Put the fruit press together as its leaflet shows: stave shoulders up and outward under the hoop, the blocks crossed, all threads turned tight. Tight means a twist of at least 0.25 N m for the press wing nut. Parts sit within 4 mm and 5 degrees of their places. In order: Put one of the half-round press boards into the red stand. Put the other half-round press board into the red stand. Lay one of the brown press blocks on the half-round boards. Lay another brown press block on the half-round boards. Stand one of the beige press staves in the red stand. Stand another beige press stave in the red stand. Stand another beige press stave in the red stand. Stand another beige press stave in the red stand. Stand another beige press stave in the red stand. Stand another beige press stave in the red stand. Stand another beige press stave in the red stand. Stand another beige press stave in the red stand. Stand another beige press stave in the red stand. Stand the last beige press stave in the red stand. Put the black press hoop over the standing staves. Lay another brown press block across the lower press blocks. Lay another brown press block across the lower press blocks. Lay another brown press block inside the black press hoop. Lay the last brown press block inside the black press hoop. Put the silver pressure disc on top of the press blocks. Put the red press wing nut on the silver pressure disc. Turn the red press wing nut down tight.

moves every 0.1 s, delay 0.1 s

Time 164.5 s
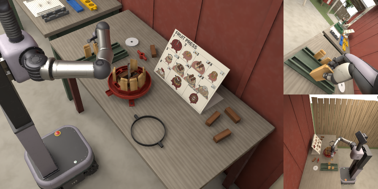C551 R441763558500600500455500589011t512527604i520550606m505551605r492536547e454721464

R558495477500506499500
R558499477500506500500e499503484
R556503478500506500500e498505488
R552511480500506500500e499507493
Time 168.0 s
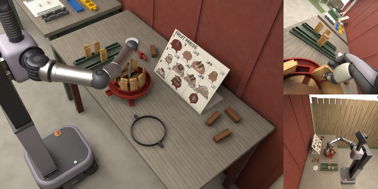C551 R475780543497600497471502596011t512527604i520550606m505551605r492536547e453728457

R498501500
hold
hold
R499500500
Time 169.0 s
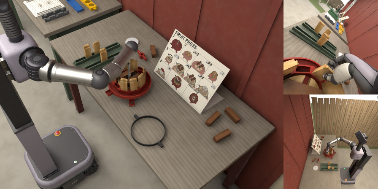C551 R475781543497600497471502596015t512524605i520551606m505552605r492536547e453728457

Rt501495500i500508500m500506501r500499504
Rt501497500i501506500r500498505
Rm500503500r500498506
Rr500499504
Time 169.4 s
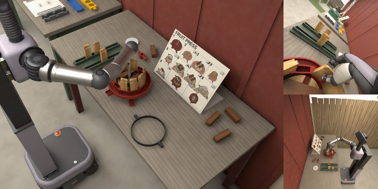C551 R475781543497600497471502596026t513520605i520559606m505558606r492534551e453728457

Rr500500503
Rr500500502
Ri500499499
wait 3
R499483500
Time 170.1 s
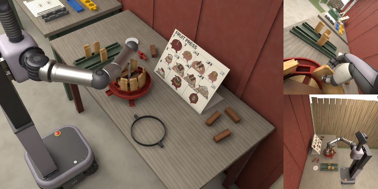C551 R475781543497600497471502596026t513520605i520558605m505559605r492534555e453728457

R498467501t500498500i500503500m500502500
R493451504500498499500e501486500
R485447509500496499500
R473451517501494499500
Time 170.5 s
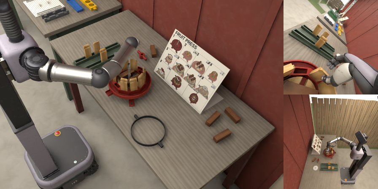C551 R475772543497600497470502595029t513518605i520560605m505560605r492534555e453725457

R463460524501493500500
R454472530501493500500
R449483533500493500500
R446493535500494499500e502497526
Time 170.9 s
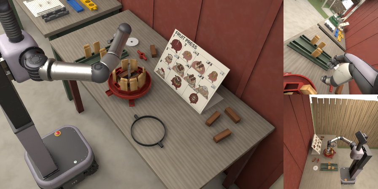C551 R464757550498600498463501593031t513518605i520561605m505561605r492534555e454720461

R445499535501494499500
R446505535501494500500
R447509534501493500500
R447514534501493500500
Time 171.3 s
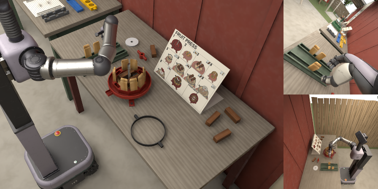C551 R445756562499600498456501590031t512518605i520561605m505561605r492534555e454718470

R447518534501493499500e496506536
R448522533501493499500e494510537
R451527531501494499500
R456533528501494500500
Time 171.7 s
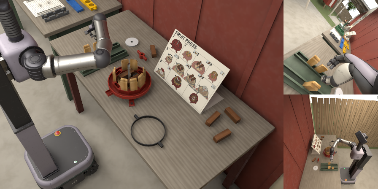C551 R425763576500600499448501585031t513518605i520561605m505561605r492534555e452720486

R462537524501494500500
R475535516501495500500
R486529508e495516511
R495518502
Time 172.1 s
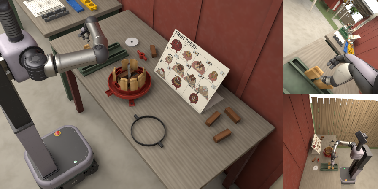C551 R414776583500600499442500582031t513518605i520561605m505561605r492534555e449725495

hold
hold
hold
R499507500t500502500i500498500m500498500
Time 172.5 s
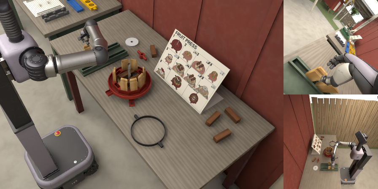C551 R413779584500600500442500581031t513518605i520561605m505561605r492534555e449727495

R499515500t500506499i500499500
R500522499500499500500t500501500i500498500
R500524499
R500521499
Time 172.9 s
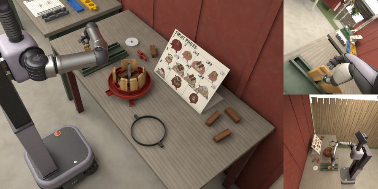C551 R413784583500600500441500581026t513521604i520559605m505559605r492534555e448729496

R499517499t500499500
hold
R499505500
hold
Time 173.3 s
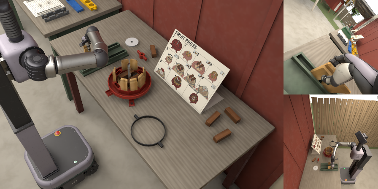C551 R413790583500600500441500581027t512519605i520559605m505559605r492534555e448732496

hold
hold
Rt500505500i500496500m500495500
hold
Rt500505500i500496500m500495500
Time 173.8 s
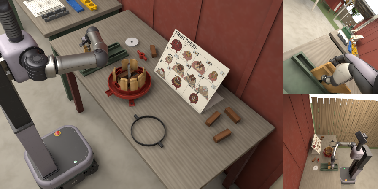C551 R413790583500600500441500581021t512522605i520556605m505555605r492534555e448732496

Rt500504500i500496500m500495500
Rt500504500i500496500m500495500
Rt500504500i500496500m500495500
Rt500499500i500496500m500501500
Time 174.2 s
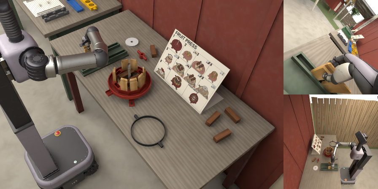C551 R413790583500600500441500581014t513525605i520552605m505551606r492534555e448732496

Rt500504499i500499500m500498499
Rt501511497i499497499m500495498r500500499
Rt502518495i499495498m500492497r500500497
Rt502518493i498493497m500491496
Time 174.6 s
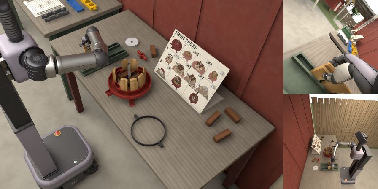C551 R413790583500600500441500581012t513527605i520551605m505551606r492534554e448732496

Rt502518494i499492497m500490496
Rm499490496r500500498
Rt501517494r500500498
Rr500500498
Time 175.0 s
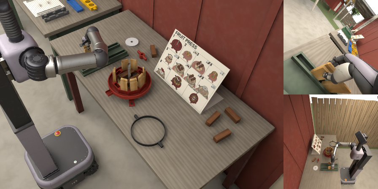C551 R413790583500600500441500581011t513527604i520551605m505551606r492534551e448732496

hold
Rr500500498
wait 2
R499482499500501500500r500501498e502495497
R501464497500503500500e505483493
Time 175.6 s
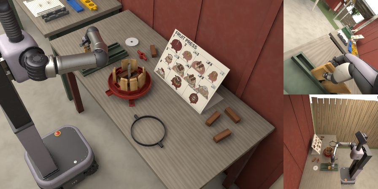C551 R413789583500600500441500581011t513527604i520551605m505551606r492534548e448732496

R506448490500510499500e509471484
R511443481500516499500e512466472
R516442472500520500500r500501499e512466462
R520444467500522500500
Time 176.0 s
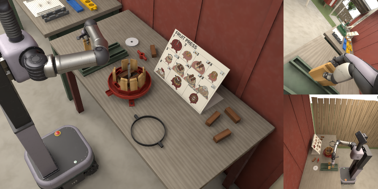C551 R417771578501600500455500589011t513527604i520551605m505551606r492535547e452721487

R523446463500522500500
R524449461500522500500
R525451460500522500500e500478451
R526453458500522500500
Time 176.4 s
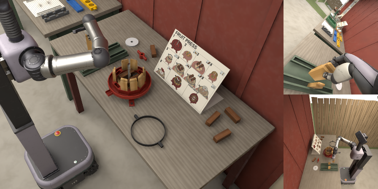C551 R425754566501600501477499597011t513527604i520551605m505551606r492536546e453712475

R528455457499523500500
R529456456499523500500
R529459454499522500500
R530462452499522500500e487496454
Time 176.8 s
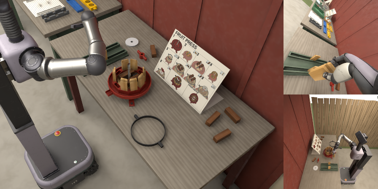C551 R436737549501600501508499600011t513527604i520551605m505551606r492536546e450705453

R532466450499522500500
R533471449500522501500
R535480447500522500500
R535490446499522500500
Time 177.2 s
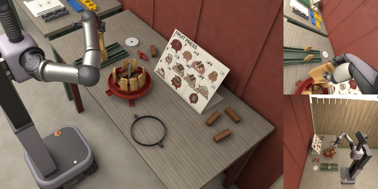C551 R446728533500600501531499595011t513527604i520551605m505551606r492536546e446705441

R534506448499522500500
R531522452499522500500
R525539461499522500500
R519552471499522500500
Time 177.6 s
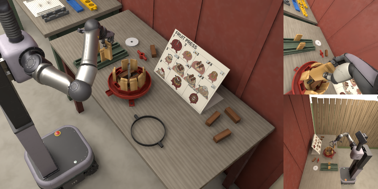C551 R458731515500600500555499583011t513527604i520551605m505551606r492536546e439711427

R512560481499522500500
R507565489499521500500
R503566495500517500500
R501564498500512499500
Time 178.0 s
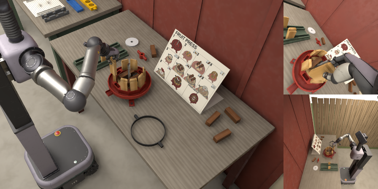C551 R463755508500600500577500564011t513527604i520551605m505551606r492536546e433719419

R499553499
R498539500
R498522501
R499510501500500500500
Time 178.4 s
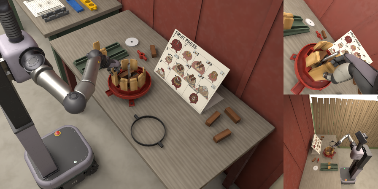C551 R463770508500600500580500560011t513527604i520551605m505551606r492536546e433721419

hold
hold
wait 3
R500498501
R500498502
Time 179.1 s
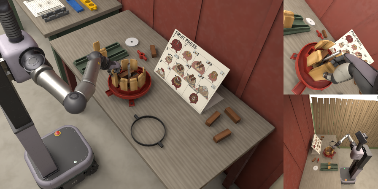C551 R463771508500600500580500560011t513527604i520551605m505551606r492536546e433721419

hold
hold
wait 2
R501500502
R502501503500499500500
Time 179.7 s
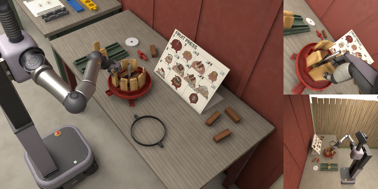C551 R463771508500600500580500560011t513527604i520551605m505551606r492536546e433721419

R504501505500498499500
R504501505
R503502504
R502503503500499499500
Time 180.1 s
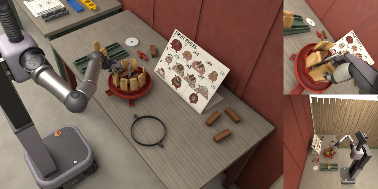C551 R465772509501600500579499561011t513527604i520551605m505551606r492536546e434721420

R501504502
R500505502
R500506501t501516494i498491497m500490495
R499507501
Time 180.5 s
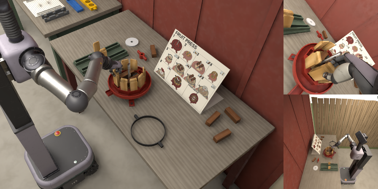C551 R465773510502600500578499562011t513527604i520551605m505551606r492536546e435721421

R499506500
R499506500
R499506501
R500506501
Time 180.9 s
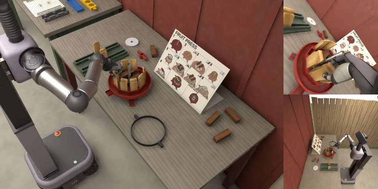C551 R465775510502600500578499562011t513527604i520551605m506550605r492536546e435721421

R500506501
R500507501
R499507501
R499506501
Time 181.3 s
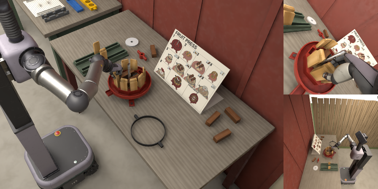C551 R465778510502600500578499562011t513527604i520551605m506550605r492536546e435722421

R499506501
R499506501
hold
hold
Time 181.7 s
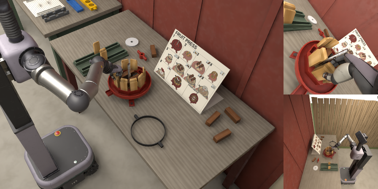C551 R465781510502600500578499562011t513527604i520551605m506550605r492536546e436722422

hold
hold
hold
R499500500
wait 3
Rt501513496i499495498m499493497
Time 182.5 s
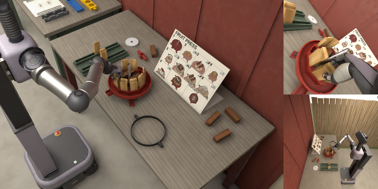C551 R465781510502600500578499562012t513526604i520551605m505550605r492536546e436722421

Rt500504499i500498499m500497499
Rt500499500i500501500m500501500
Rt500498500i500502500m500502500
Rt500497500i500503500m500503500
Rt500496500i500504500m500504500
Rt500496500i500505500m500506500r500499504
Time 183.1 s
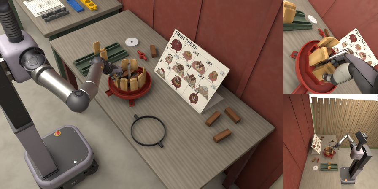C551 R465781510502600500578499562017t513524605i520553605m505553605r492536546e436722421

Rr500498506
Rr500498507
hold
Ri500501501r500500503
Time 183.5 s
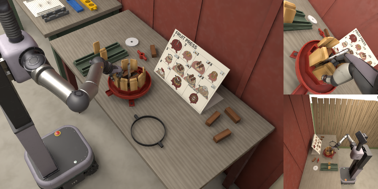C551 R465781510502600500578499562025t512520605i520558605m505558605r492534553e436722421

hold
hold
R499484501r500500501
R498469503499498500500t500498500i500502500m500502500
R495460510500492500500
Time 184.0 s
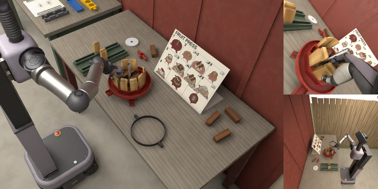C551 R465778510502600500578499562026t512520605i520559606m505558605r492534555e435721421

R490462520500486500500m500502500
R485470531500481501500e514493516
R482478540499479501500e521493525
R480485545499478501500e523492531
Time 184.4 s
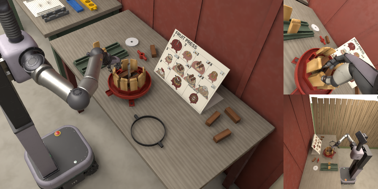C551 R462767515502600500569499572029t512519605i520561606m505561605r492534556e437719423

R478489547500477500500
R478492547501477500500
R478494547501477500500
R478496547500478500500
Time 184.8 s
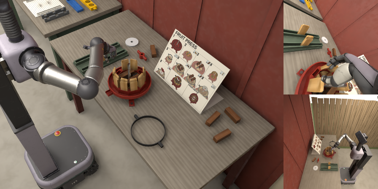C551 R454762533501600500544500590030t512518605i520561606m505561605r492534556e447715439

R478498547500478500500
R477500547500478500500
R477501547501477500500e511500545
R477503547500477500500e509503547
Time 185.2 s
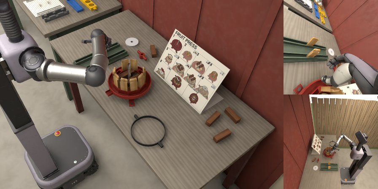C551 R448762547501600499522500598030t512518605i520561606m505561605r492534556e451713450

R477504547500478500500
R477505547500478500500
R477506547501478501500
R478508546501478501500e498512549
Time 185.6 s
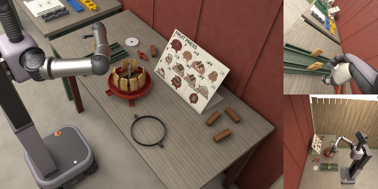C551 R439764566501600499491501600030t512518605i520561606m505561605r492534556e454714472

R478510546501478500500e495516549
R478513545500478500500
R479516544500477500500
R480521540500478500500
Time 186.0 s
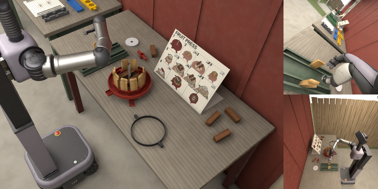C551 R433767580500600500468500595030t512518605i520561606m505561605r492534556e452718485

R482526535501479500500
R487527523501484499500
R493524513501490499500e490520518
R497515504500495499500
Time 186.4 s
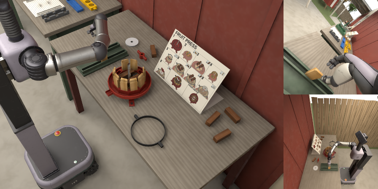C551 R427775592500600500445500583030t512518605i520561606m505561605r492534556e446725501

R499507501500498500500
hold
hold
hold
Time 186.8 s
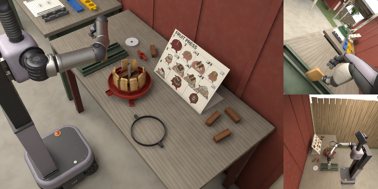C551 R427779594500600500441500581030t512518605i520561606m505561605r492534556e445729503

hold
R499499499
R499503499t500501500i500498500m500499500
R499510499
R499518499
R499522499m500499500
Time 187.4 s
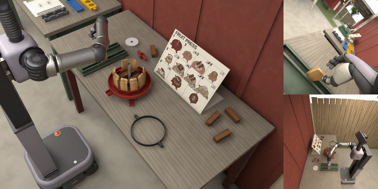C551 R427781593500600500441500581028t512519605i520559606m505560605r492534556e445729503

R499522499
R499519499
R499513499
hold
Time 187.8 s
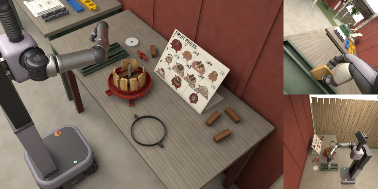C551 R427789593500600500441500581027t512519605i520559606m505559605r492534556e444733503

R499502500
hold
Rt500504500i500494500m500496500
Rt500505500i500493500m500495500
Rt500505500i500493500m500495500
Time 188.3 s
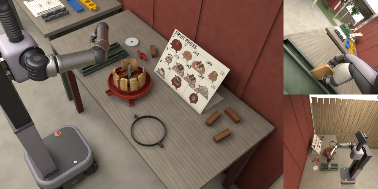C551 R427790593500600500441500581023t512521605i520556606m505557605r492534556e444733503

Rt500505500i500493500m500495500
Rt500504500i500493500m500495500
Rt500499500i500498499m500494500
Rm500494500
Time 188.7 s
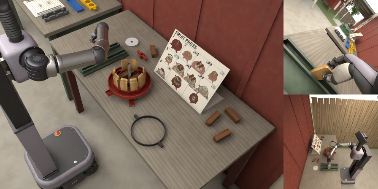C551 R427790593500600500441500581014t512525605i521550607m505552606r492534556e444733503

Rt501506498i499494498m500499499
Rt501515496i499491498m500498498r500500498
Rt502520494i498489497m499495497
Rt502521493i497489496m499493496r500500497
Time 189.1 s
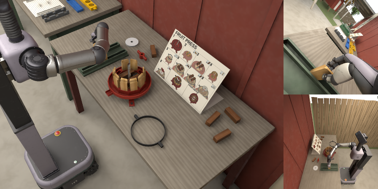C551 R427790593500600500441500581012t513524605i521548606m506550605r492534555e444733503

Rt502519494i497488496
Rr500500498
Rr500500498
hold
Ri497488495m500494498r500500498
hold
